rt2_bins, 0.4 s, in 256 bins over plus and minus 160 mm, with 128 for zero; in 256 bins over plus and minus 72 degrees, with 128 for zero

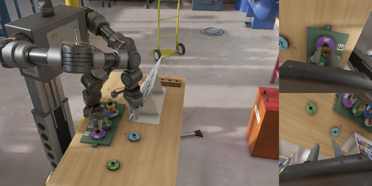R 540 -55 224, 0 0 -100, -84 54 0, 41. L 324 -80 79, 0 0 -100, -97 -25 0, 27. Base. Camera 1032 -856 988, -41 72 -56, 88 48 -2

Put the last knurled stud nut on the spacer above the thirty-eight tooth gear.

0 128 128 128 128 128 128 159 128 127 128 128 128 44 255 128 128 128
